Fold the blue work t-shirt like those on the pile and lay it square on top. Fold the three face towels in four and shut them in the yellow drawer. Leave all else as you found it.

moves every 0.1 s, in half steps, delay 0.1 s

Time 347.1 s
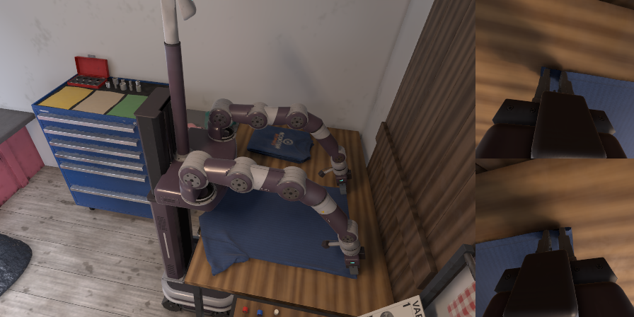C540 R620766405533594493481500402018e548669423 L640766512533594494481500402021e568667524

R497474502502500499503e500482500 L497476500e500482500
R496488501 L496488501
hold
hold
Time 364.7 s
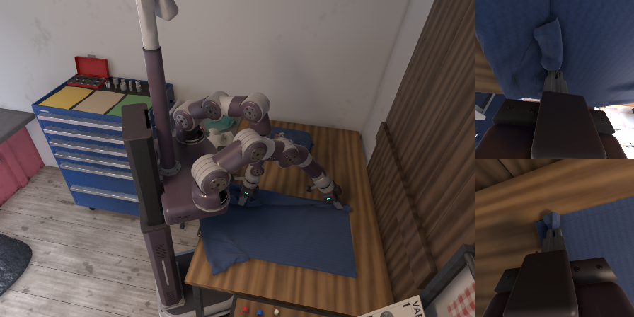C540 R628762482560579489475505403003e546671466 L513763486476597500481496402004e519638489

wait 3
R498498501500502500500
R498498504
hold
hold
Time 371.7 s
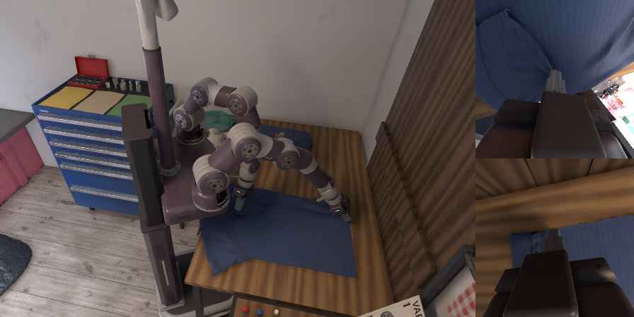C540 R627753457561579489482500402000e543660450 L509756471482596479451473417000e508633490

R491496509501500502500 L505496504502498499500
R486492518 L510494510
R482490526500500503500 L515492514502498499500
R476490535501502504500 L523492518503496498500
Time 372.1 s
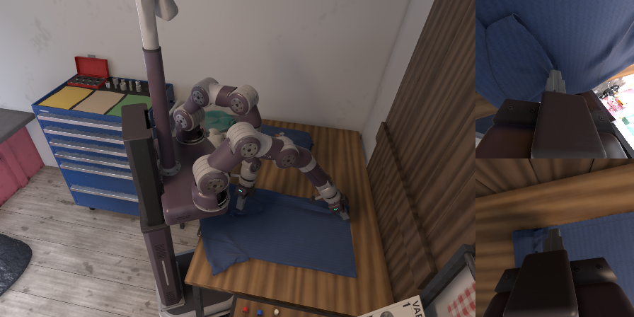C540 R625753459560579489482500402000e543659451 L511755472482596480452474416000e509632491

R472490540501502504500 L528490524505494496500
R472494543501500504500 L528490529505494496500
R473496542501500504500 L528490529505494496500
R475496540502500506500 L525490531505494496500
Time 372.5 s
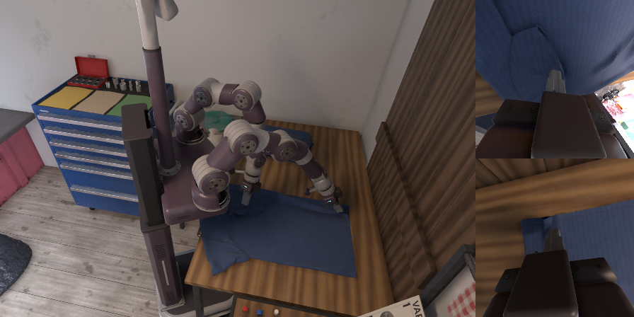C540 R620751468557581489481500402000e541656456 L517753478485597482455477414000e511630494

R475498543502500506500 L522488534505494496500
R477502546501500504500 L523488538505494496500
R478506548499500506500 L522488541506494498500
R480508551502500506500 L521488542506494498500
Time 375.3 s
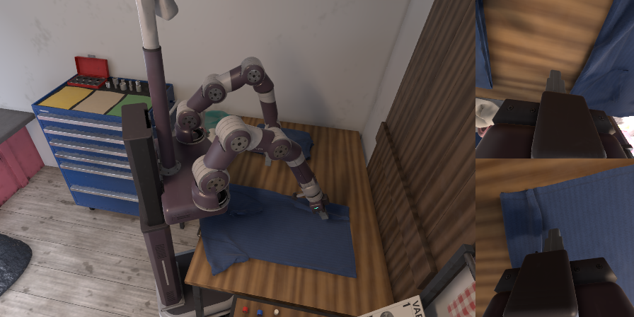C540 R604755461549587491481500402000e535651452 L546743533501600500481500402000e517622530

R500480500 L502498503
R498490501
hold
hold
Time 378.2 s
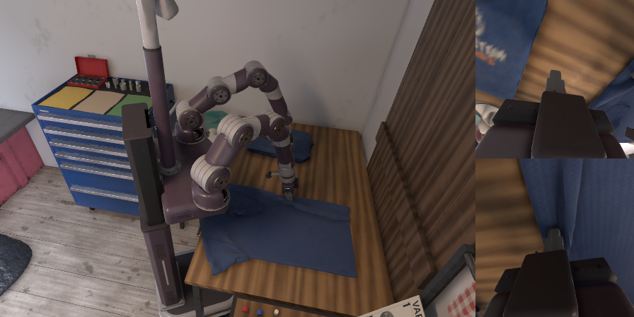C540 R570764492520598496481500402000e532646473 L566743553510599507501507400000e521629539

R486500441 L527498493503488490500
R488500442 L528498494505488489500
R486500443498498501500 L530498493505488489500
R487498448498496501500 L532498489505486489500
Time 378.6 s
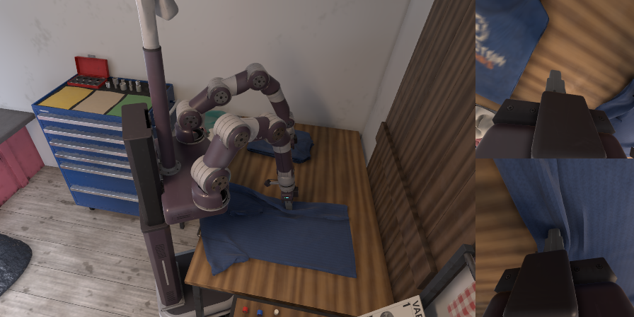C540 R568764479520598497481501402000e531644465 L573743552516598511510509401000e523631536

R489494451498494504500 L535498487503484488500
R491480454498488507500 L540498483504484485500
R491468457498482507500 L543498481503482483500
R492464466498484507500 L539498482502484486500
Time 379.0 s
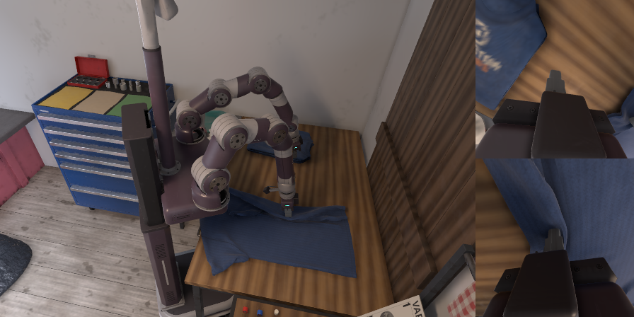C540 R566762468518598497487499401000e533641459 L581743549523596516523511403000e525634533

R492468476499488506500 L529496486503488488500
R494476485498492504500 L520498490503492490500
R497484492498494501500 L511498495501496494500
R498492497 L503498498
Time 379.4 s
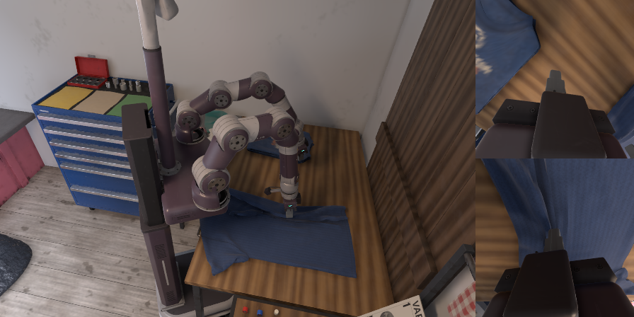C540 R564756462514599498497498400000e536633455 L589743546530593521533510406000e526637529

hold
hold
hold
R498498497498498501500 L500500497500498497500
R496496495498494501510 L503500498500496497510
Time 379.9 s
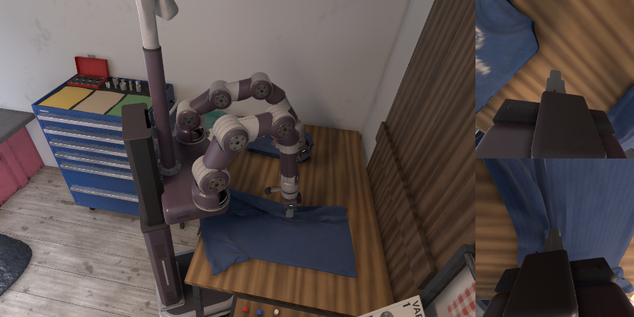C540 R564755462514599498498498400000e536632455 L589743546531593521534510406000e526637529

R492494493500488503508 L509500496499496496508
R490492490500482503505 L515500494500496493500
R488490484500476503500 L523502491503494490505
R486488481499472506509 L526502488502490489514
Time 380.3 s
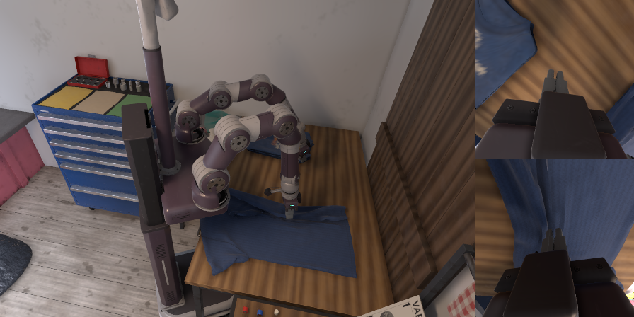C540 R563754460512599498507497400012e537630454 L592743545533592522537509408006e527638528

R486486481499468506500 L529502489501490487500
R486488481499468506508 L530502490503490488507
R486488481499470506500 L529502489503490488500
R485486479498470507507 L529504489502490486507
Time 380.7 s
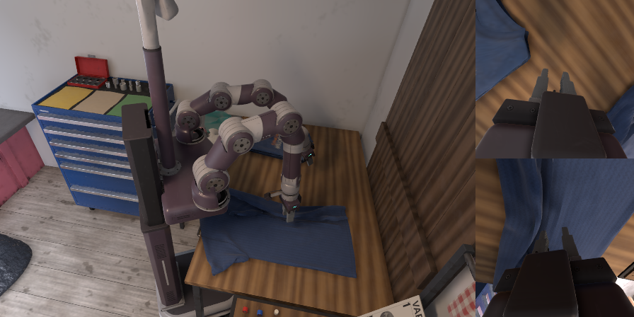C540 R561751456508600500531498405029e541626451 L599744543539588526545507411027e528643525

R486486481496468505500 L529502489502490486500
R487488482498470504500 L526502491502492489500
R491492487500482503500 L514500495501496492500
L503498498
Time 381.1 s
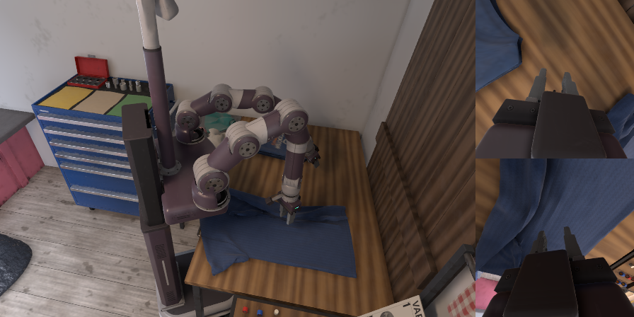C540 R559748451504600500553498415036e544622449 L606746540545584531552504415034e529649522

hold
hold
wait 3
Re498502501
Re488504497
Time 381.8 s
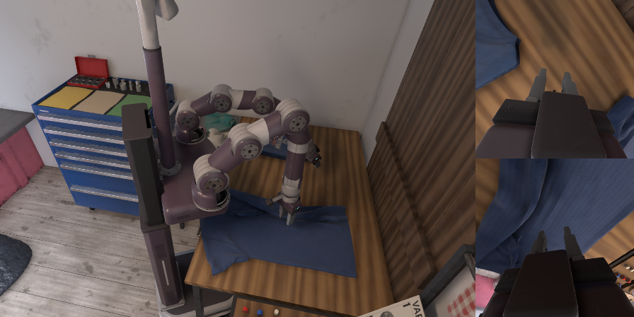C540 R558748451504600500554498416036e544622448 L606746540546583531552503415034e529650522

Re479506495
Re471508494
R496496495498492501508e499500498 L504500499500496497506
R491490487498480504500e499494491 L518502494500492493500
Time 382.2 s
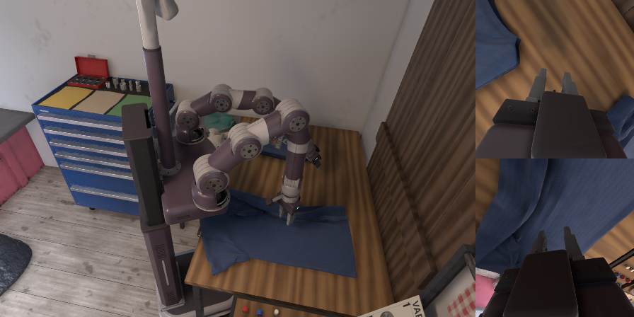C540 R558748451504600500555498417037e544622448 L607746540546583532553503415035e529650522

R487488482499474506504 L523500491500492490504
R485490483501474504500 L519500491503494490500
R489492488500482503500 L514500495501496492500
R495494494500488503500 L508500497501496494500
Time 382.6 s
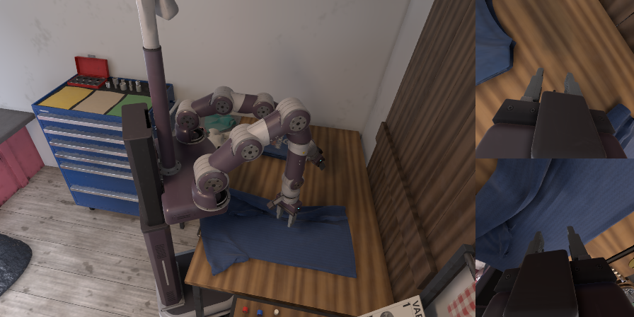C540 R556746447501600500568499427048e544620446 L611746539549580535557501418044e530654520

R496496498 L504498499
hold
hold
hold
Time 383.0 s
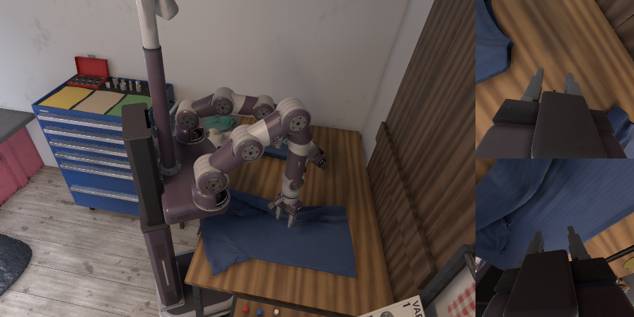C540 R556745447500600499571500430048e544619445 L612746538550579536558500419044e530656519

L497498500
hold
B500501495
B500504487
B500506477
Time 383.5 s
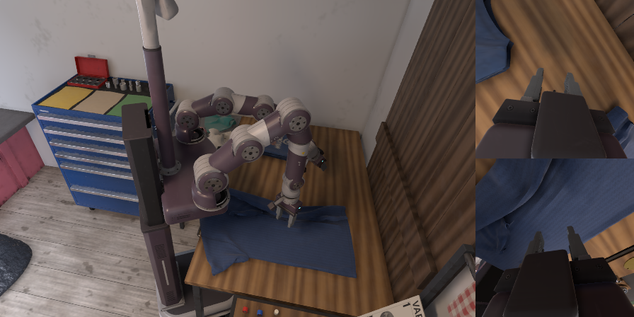C540 R556745446500600499571500429048e544619445 L613746537550579536558500418044e530656519

B501508468
B501511460
B501513451
B501515444
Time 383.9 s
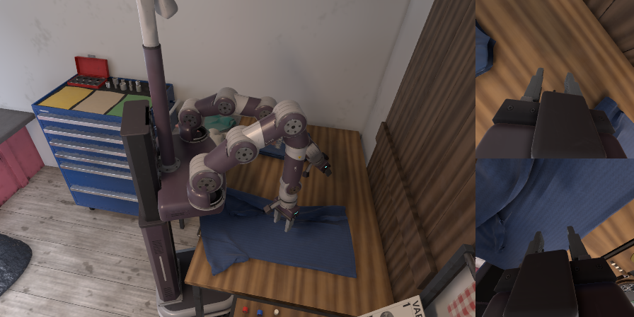C540 R552745440500600500564500423048e540619440 L617746526553579531550500413044e534656515

B501517437
B501518432
B502518428
B502520424
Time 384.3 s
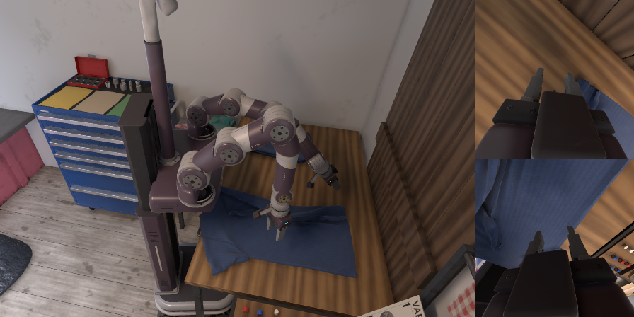C540 R543745430500600500548500412048e531619431 L623746501558579520533500405044e539656506

B502521422
B502521421
B502520421
B502520422
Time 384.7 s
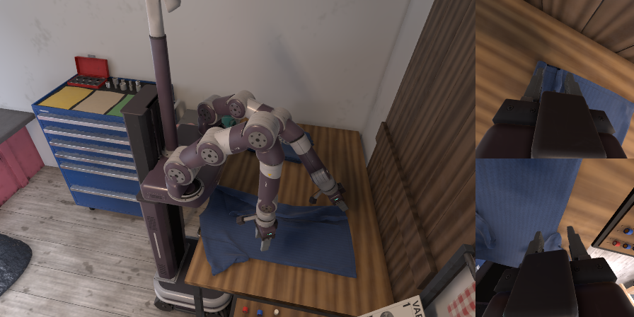C540 R528745419499600500526500403048e518619423 L624746469561579506509500400044e543656494

B502520424
B502519428
B501518433
B501516439
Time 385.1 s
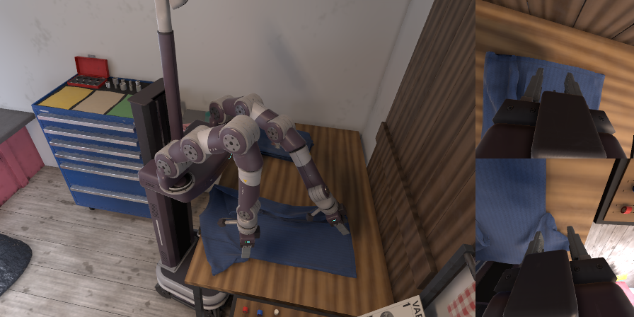C540 R512745412499600500502500400048e503619419 L616746438561579491486500401044e544656481

B501514445
B501512453
B501511461
B500509468
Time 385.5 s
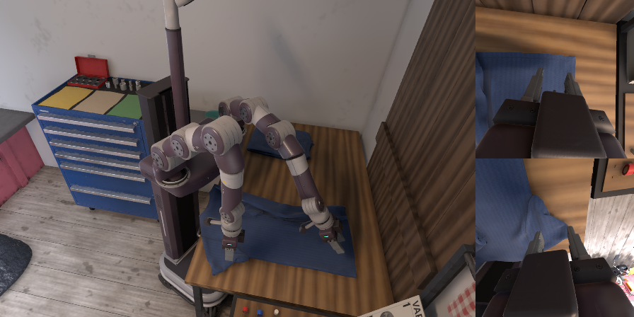C540 R500745409499600500485500401048e491619417 L607746417559579481469500405044e543656472

B500506478
B500503488
hold
hold
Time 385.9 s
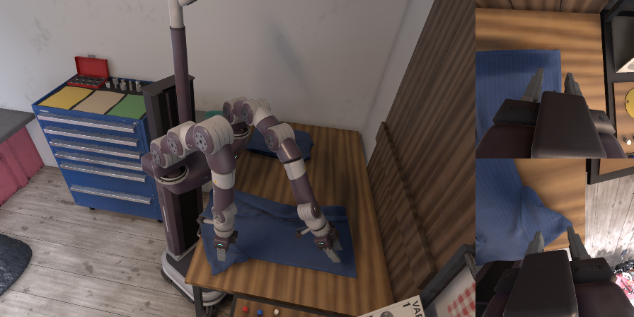C540 R494745409499600500478500402048e487619418 L602746409557579477462500407044e542656469

hold
hold
L497498510501502502503
L495498516504506502506
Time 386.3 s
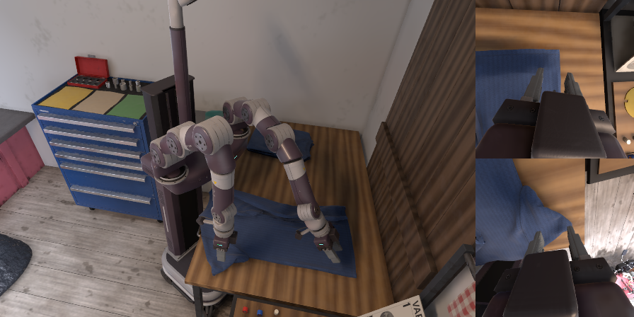C540 R494745409499600500478500402048e487619418 L602746409557579477462500407044e542656469

L490496527508510504500
L485496538512516506505
L482498553516522508500
L478498565520526510505
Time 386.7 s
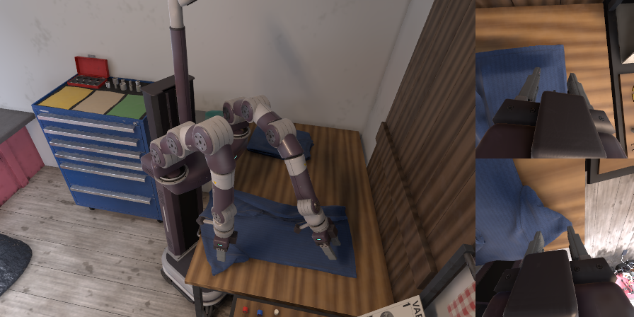C540 R494745409499600500478500402048e487619418 L600746414553582477455504411055e543651471

L475498570521526512500
L472500570521526512505
L473500569523528511500
L473500569523528511505
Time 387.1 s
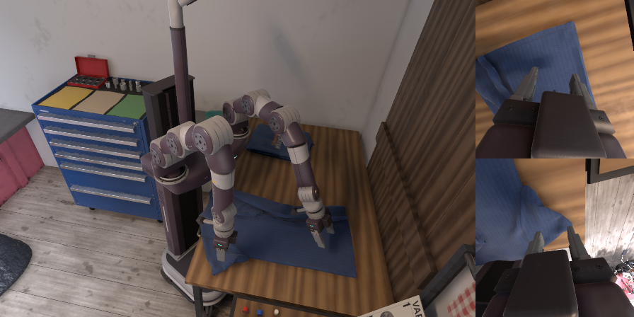C540 R494745409499600500478500402048e487619418 L594746428542589480437512423065e545641476

L472502570522528514500
L472502570521528512503
L470502571518530511500
L467502574514532512504
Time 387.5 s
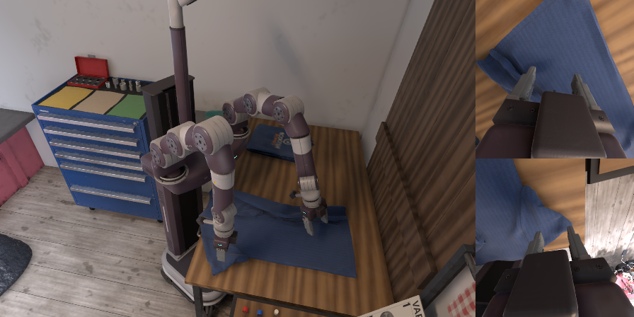C540 R494745409499600500478500402048e487619418 L589747443530594487421517441073e548633480

L467502576511532512500
L466504582510532510503
L466506582510532510500
L464508580511534512503
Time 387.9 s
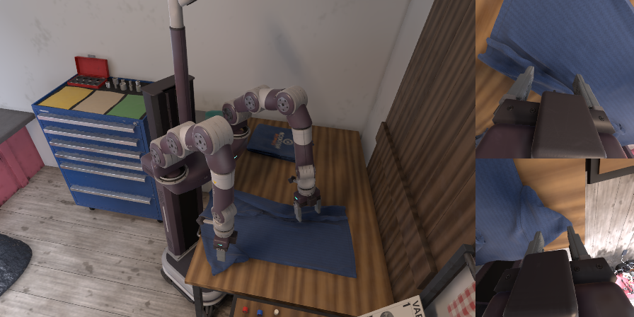C540 R494745409499600500478500402048e487619418 L582747459520597489408514464080e551627486

L463512579513534511500
L466514572513534511504
L469512560510532510500
L471512548510528510503
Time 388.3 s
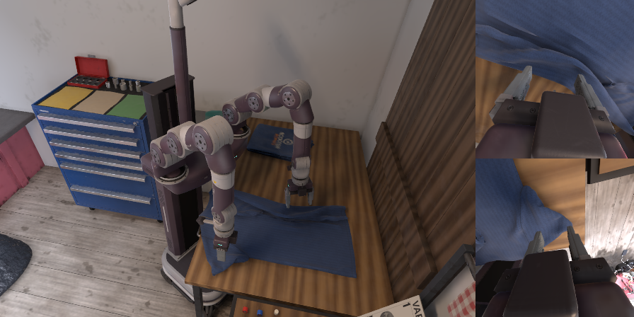C540 R494745409499600500478500402048e487619418 L574749475510599493401509490087e555625491

L475518538510528510500
L478524528508528511500
L483536517507520510500
L489550508505510506500
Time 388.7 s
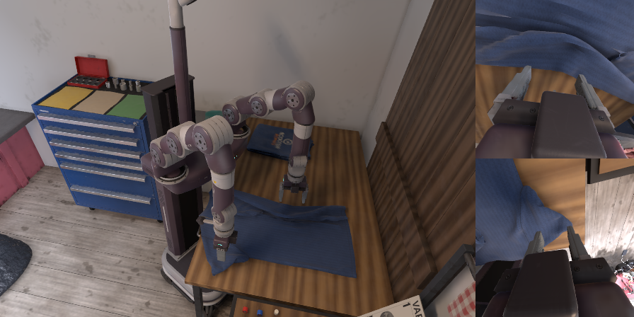C540 R494745409499600500478500402048e487619418 L569753484503600498401503513090e558627492

L492548503501504502500
L496532501500502500500
L497516502
Re502502499 L497504502e500506497
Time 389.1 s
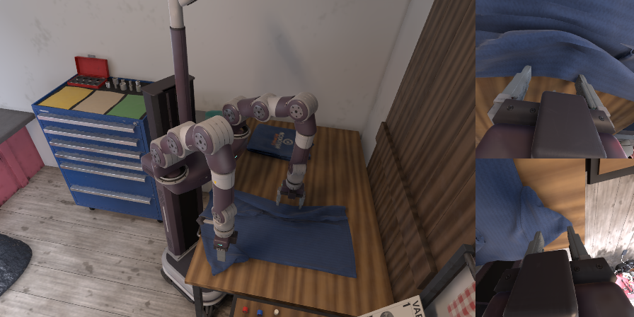C540 R494745409499600500478500402048e487619418 L568763484499600501402499518090e562637489

Le503500500
Le504498499
Le504500495
Le504500495
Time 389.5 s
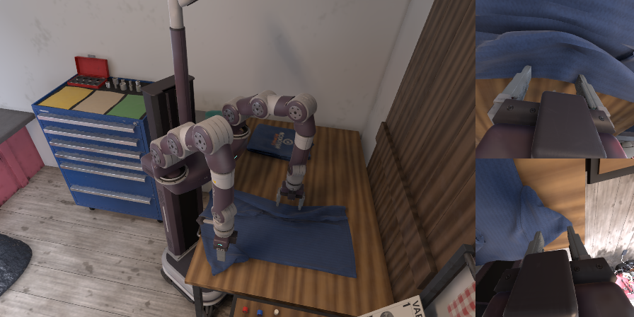C540 R494745409499600500478500402048e487619418 L568764484499600500402499519090e561637489

L497498502500500500500
hold
L498500501
hold
hold
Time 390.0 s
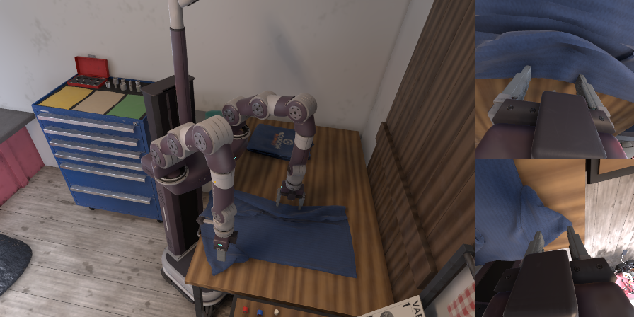C540 R494745409499600500478500402048e486619418 L568764484499600500402499519090e561637489

hold
L498498501496500501500
L497498500492500503500
L496498495485500503500
L495500494481500504500
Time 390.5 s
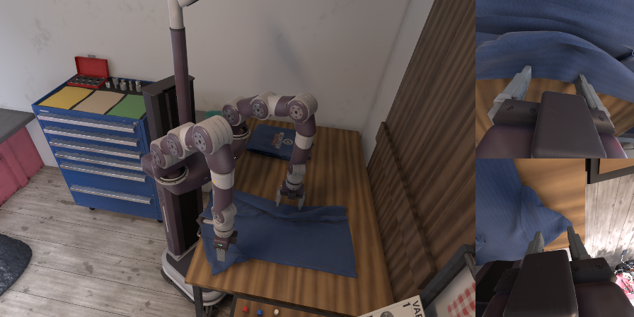C540 R494745409499600500478500402048e486619418 L568764484498600498402499519090e562637490

L496500495482500503500
L496498498488500501500
hold
L496498501497500500500
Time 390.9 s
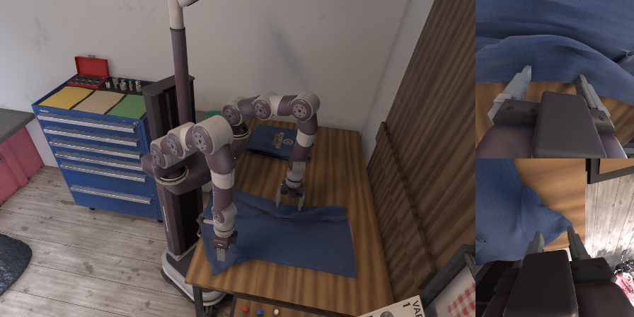C540 R494745409499600500478500402048e486619418 L567764483497599486402499519090e565638493

hold
L498500501
hold
hold
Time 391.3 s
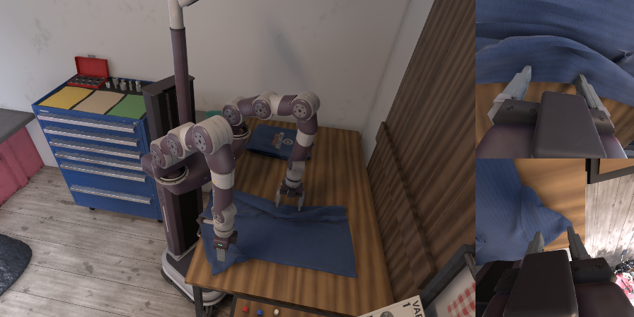C540 R494745409499600500478500402048e486619418 L567764483497599485402500519090e565638494

L498502501
hold
L498502501
L498504501
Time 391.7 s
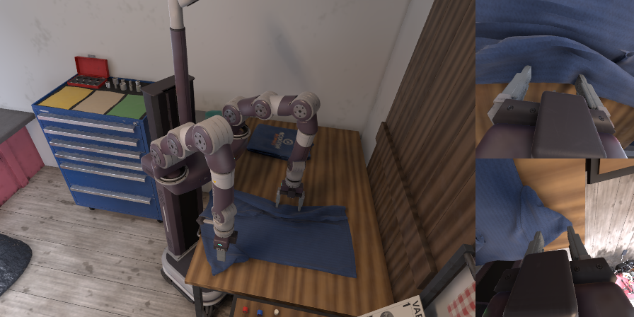C540 R494745409499600500478500402048e486619418 L567764482497599485402500519090e566638494

hold
L498502501
hold
L498502501
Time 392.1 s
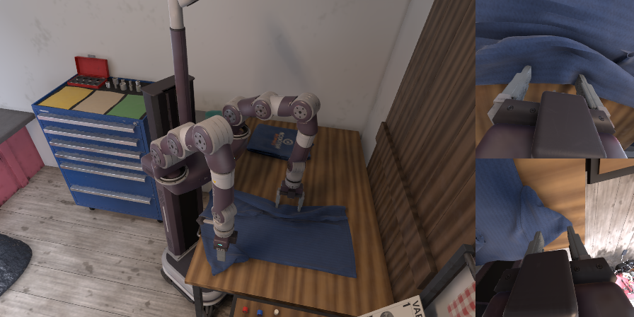C540 R494745409499600500478500402048e486619418 L567765483497599485402499519090e566639493

L500502503
L501500509
L503500518
L503502520
